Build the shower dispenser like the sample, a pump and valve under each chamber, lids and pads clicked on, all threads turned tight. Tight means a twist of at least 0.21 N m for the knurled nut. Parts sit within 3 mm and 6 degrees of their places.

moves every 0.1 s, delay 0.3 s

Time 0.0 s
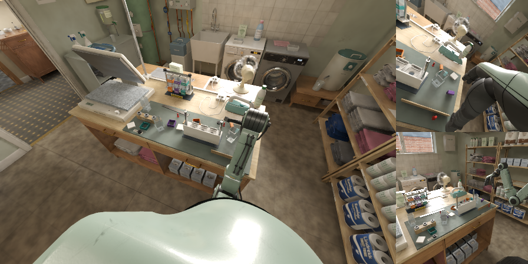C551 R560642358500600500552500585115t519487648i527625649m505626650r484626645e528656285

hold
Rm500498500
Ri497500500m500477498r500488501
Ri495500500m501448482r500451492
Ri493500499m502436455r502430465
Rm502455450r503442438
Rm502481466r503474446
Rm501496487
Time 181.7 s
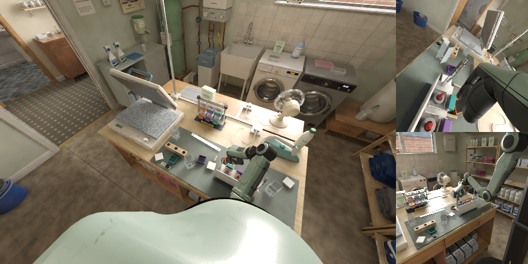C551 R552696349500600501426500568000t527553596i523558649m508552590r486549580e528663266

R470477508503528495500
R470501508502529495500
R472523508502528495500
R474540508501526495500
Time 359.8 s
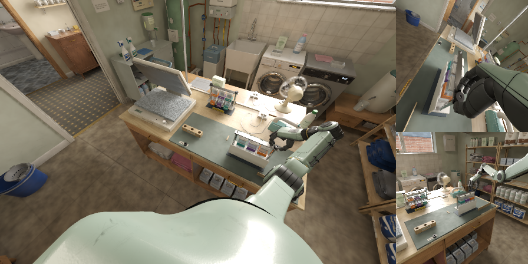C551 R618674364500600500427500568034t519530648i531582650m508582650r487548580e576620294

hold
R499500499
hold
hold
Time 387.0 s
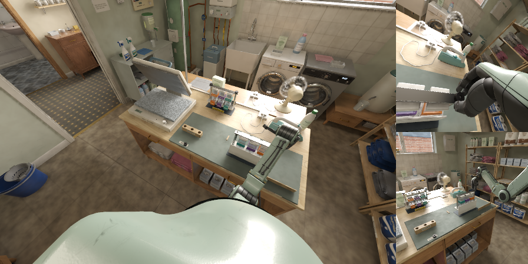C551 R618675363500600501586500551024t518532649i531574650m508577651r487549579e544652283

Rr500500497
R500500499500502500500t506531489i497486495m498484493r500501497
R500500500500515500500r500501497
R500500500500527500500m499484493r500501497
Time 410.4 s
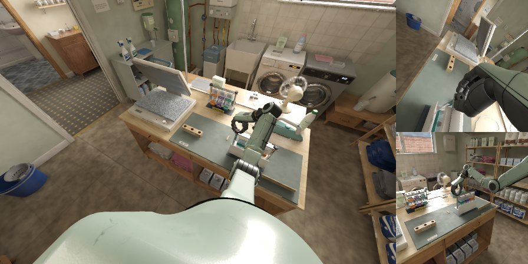C551 R564673394500600500434500576020t519534648i531571649m508574649r486552567e546638303

R500501500500516499500
R500501501500516499500
R500501500500516500500
R501501500500515500500
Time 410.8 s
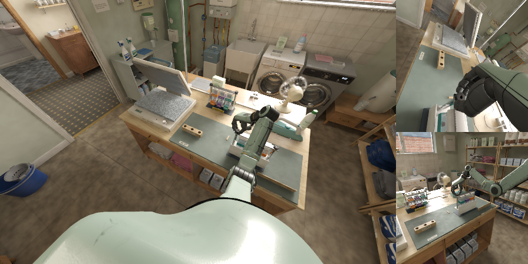C551 R564673394500600500455500589020t519534648i531571650m508575649r486552567e542643298

R501501501499515500500t502520494i498491497m500490496
R500501500499516500500t502522493i498490496m500489495
R501501500500516500500t502524493i498489496m500488495
R501501500500516500500t502521494i498491497m500489496
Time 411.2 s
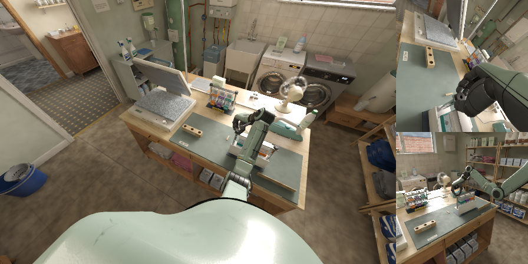C551 R565673394500600500477500597020t519534648i531571650m508575650r486552567e538647295

R501501500500516499500t502524493i498489496m499488496
R501501500500516499500
R501501500499516500500
R501501500499516500500m500488495
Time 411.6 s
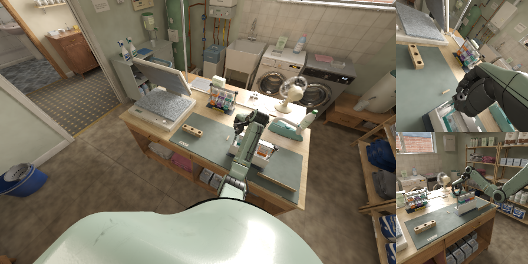C551 R565673394500600501502499600020t519534648i531571649m508575649r486552567e534650293

R501501500500515500500
R501501500500515500500
R501501500500516500500
R501501500500516500500
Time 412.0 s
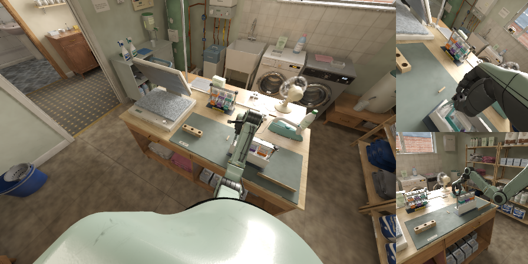C551 R565673394500600500526500597020t519534648i531571649m508575649r486552567e531652292

R501501500499516500500
R501501500499516500500
R501501499500515500500
R500501499500515500500
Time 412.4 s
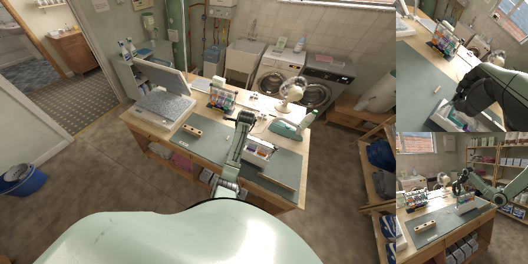C551 R565673394499600500549500587020t519534648i531571649m508575649r486552567e527652292

R500501499499516500500
R501501499499516500500
R501501499500516500500
R500501499500516500500
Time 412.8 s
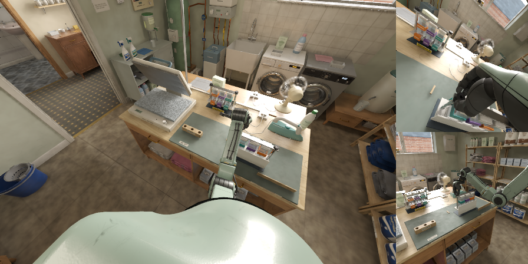C551 R565673394499600500568500573020t519534648i531571649m508575649r486552567e525652294

R500501499499516500500
R501501499499515500500
R501501499500515500500
R500501499500516500500
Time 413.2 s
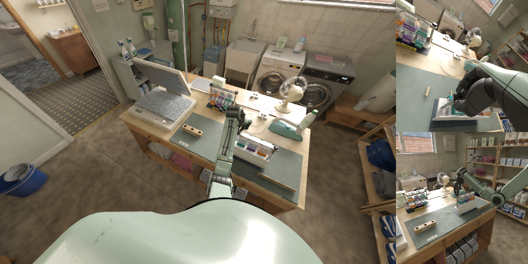C551 R565673394500600501584500554020t519534648i531571649m508575649r486552567e523650297

R500501499499516500500
R500501499499516500500
R500501499500516500500
R500501499500515500500
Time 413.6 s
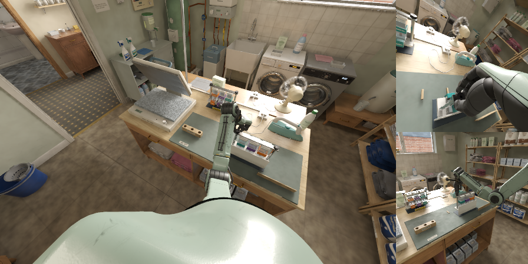C551 R565673394500600501593500536020t520534648i531571649m508575649r486552567e521648300

R500501499500514501500
R500501499499509501500
R500501499499503500500
hold
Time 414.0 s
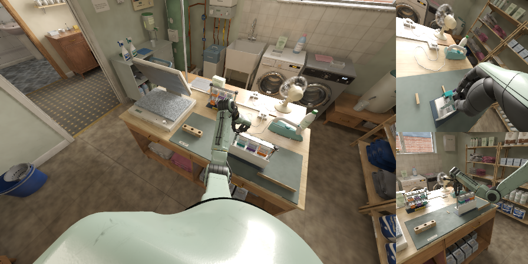C551 R565673394500600501600500510020t520534648i531571649m508575649r486552567e520644306

hold
R500501499500506501500
R500501499500513501500
R500501499500516500500
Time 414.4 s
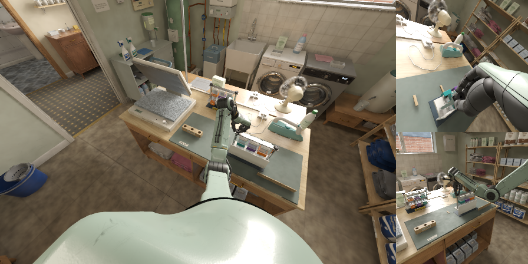C551 R566673394500600500600500507020t520534648i531571649m508575649r486552567e520643307

R500501499500516500500
R500501499500515500500
R500501499499515500500
R500501499499516501500
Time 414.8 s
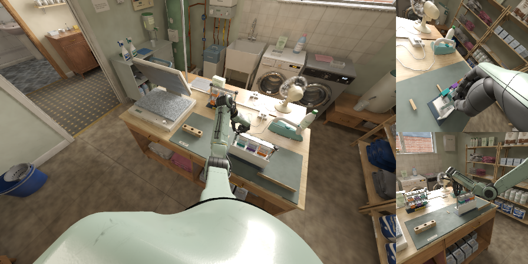C551 R566674394500600501599500488020t520534648i531571649m508575649r486552567e520639310

R500501499500515501500
R500501498500509500500
hold
hold
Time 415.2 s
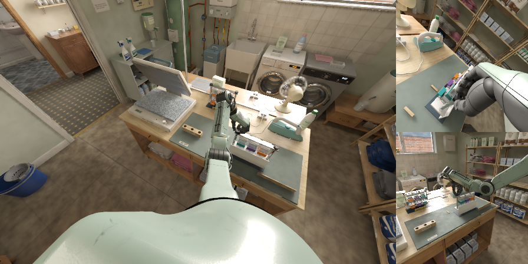C551 R566674394500600500593500464020t520534648i531571649m508575649r486552567e521633317

R499500498500499501500t500518495i498492497m500492497
R498499498500497501500t500506498i499497499m500497499
Rt500499500i500500499m499500500
R498499498500494500500i500500499m500501500
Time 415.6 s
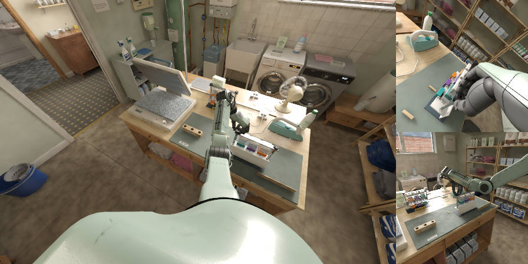C551 R566673394500600500592500460020t520534648i531571649m508575649r486552567e521631318

R498499499500481500500t499500500i500501500
R499499499500469500500t499500500m500501500
R499499499500463500500t499497500i499501500m500503500
R500499500500460500500t500496500i499506500m500506500r500498503
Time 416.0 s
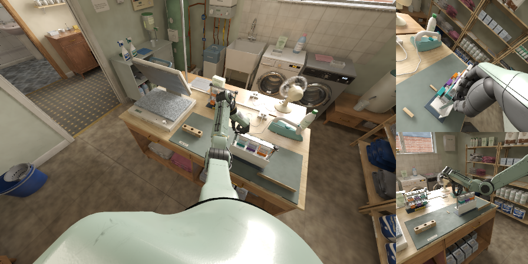C551 R565673393500600500596500473025t520532649i532574649m508576650r486552567e520635315

R500500501501459500500t500497500i499508500m500505500r501497507
R500500500501460500500t500499500r501497509
R500500500501461500500t500501500i500502500r501498507
R500499500501461501500r500500505
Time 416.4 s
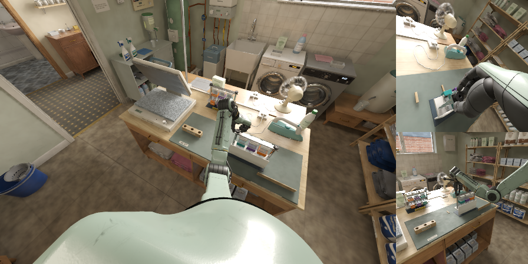C551 R565673394500600499597500523032t520529649i531579650m508581650r486551569e520644305

R500499500500461501500r500500503
R501500500500462500500t500501500
R501500501501462500500r500500501
R500499501501462501500
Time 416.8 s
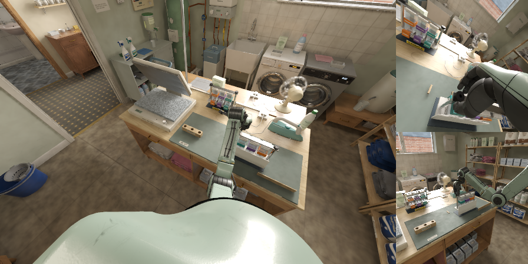C551 R565673393500600499562501579034t520529649i531583650m508582650r487548578e525652293

R500499501501463501500
R501499500501463501500
R501499500500462501500
R501499501500461501500
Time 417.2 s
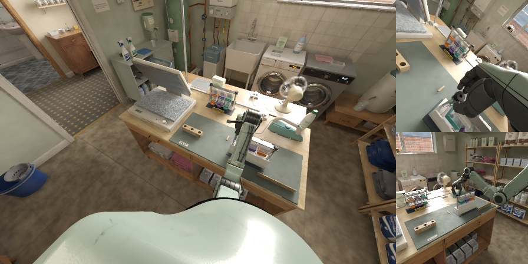C551 R565673394501600499516501599033t520530649i531583650m508582650r487548579e531651292

R500499501500461501500
R500499500500461501500
R500499500500461501500
R501499500500465501500
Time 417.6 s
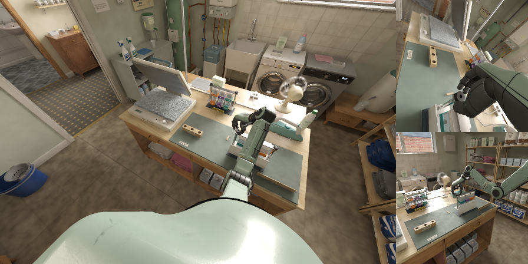C551 R565674394501600500459501591033t520530649i531583650m508582650r487548579e540645297

R500498500500471501500
R500499500500473500500
R500499500500474500500
R500499500499478500500
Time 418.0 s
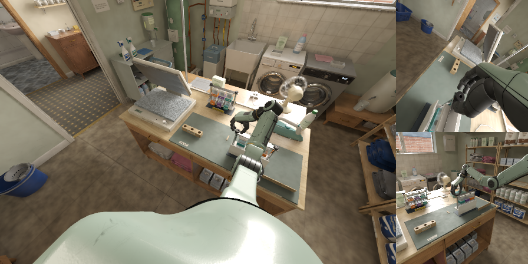C551 R565673393500600500417500556033t520530649i531583650m508582650r487548579e548632307

R500499500500482500500
R500500500500489500500
hold
hold
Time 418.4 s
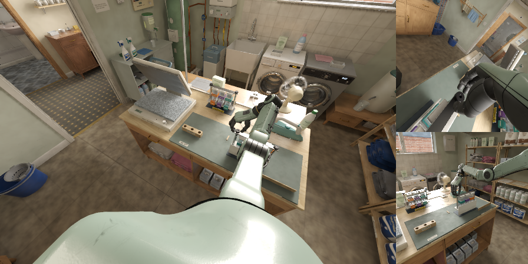C551 R565673393500600500402500520033t520530649i531583650m508582650r487548579e553614318

hold
R500500500500501500500t500503500i500497500m500497500
R500500500500503500500t500505500i500495500m500495500
R500500500500503500500i500495500m500495500
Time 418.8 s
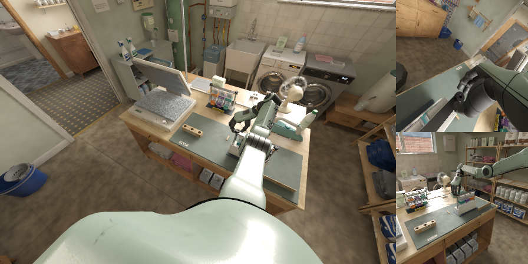C551 R565673394500600500401500516033t520530649i531583650m508582650r487548579e554612320

R500500499500504500500t500499500i500495500m500495500
R500499500500512500500t500499500i500495500m500495500
R499500500500520500500i500495500m500499500
R500500499500524500500t500504499i500499499m500498499
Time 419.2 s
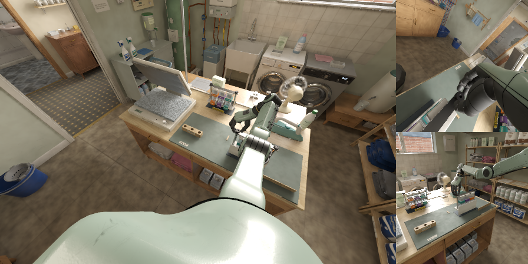C551 R565673393500600500402500521025t520533649i531577650m508577650r487548579e553615318

R501500500500525500500t501512498i499497499m500496498r500500498
R501501500500529500500t502518496i499495498m500492497r500500496
R501501500500534500500t502518495i499493498m499490496
R500501500501537499500t501518495i499491497m499489496r500500496
